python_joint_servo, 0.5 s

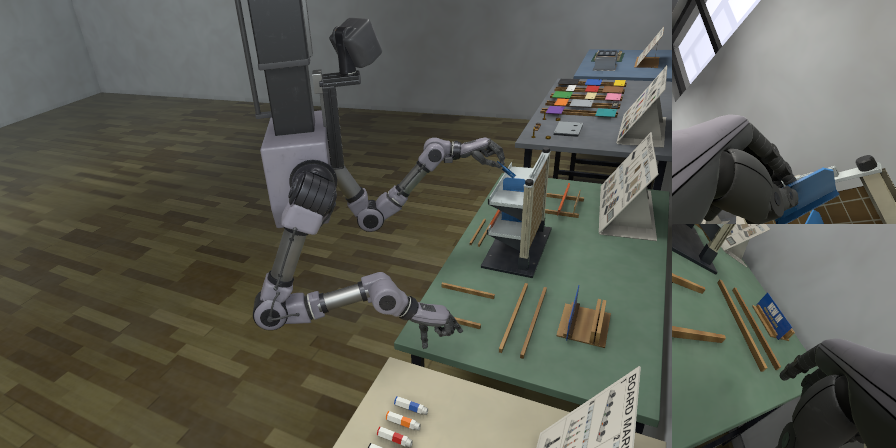R joints -32 9 132 0 -48 -1, 351 -304 86, 26 -11 -96, 96 12 25, 64, tips 15 -7 125, 25 100 126, 5 44 74, -11 41 66, -27 38 59. L joints 21 -3 116 10 -54 3, 641 215 359, 71 -25 -66, -69 -5 -72, 0, tips 15 -41 124, 21 -54 125, 5 -52 125, -12 -43 56, -28 -40 51. Torso joints 432. Base. Camera 145 -1408 1095, -4 87 -49, 99 -1 -10
right.servo_j([-0.551, 0.149, 2.302, -0.004, -0.843, -0.010])
right.gripper.move(0.064)
right.move_thumb(0.015, -0.007, 0.125)
right.move_index(0.025, 0.100, 0.126)
right.move_middle(0.005, 0.044, 0.074)
right.move_ring(-0.011, 0.041, 0.066)
right.move_little(-0.027, 0.038, 0.059)
left.servo_j([0.373, -0.049, 2.027, 0.182, -0.940, 0.046])
left.gripper.move(0.000)
left.move_thumb(0.015, -0.041, 0.124)
left.move_index(0.021, -0.054, 0.125)
left.move_middle(0.005, -0.052, 0.125)
left.move_ring(-0.012, -0.043, 0.056)
left.move_little(-0.028, -0.040, 0.051)
torso.move(0.432)
base.move(0.000, 0.000, 0.000)

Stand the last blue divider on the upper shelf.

right.servo_j([-0.548, 0.148, 2.304, -0.002, -0.857, -0.013])
right.move_index(0.026, 0.100, 0.126)
right.move_ring(-0.012, 0.041, 0.065)
left.servo_j([0.521, -0.050, 1.868, -0.144, -1.114, 0.433])
left.move_thumb(0.019, -0.070, 0.109)
left.move_index(0.020, -0.038, 0.117)
left.move_middle(0.005, -0.038, 0.116)
left.move_little(-0.027, -0.040, 0.051)
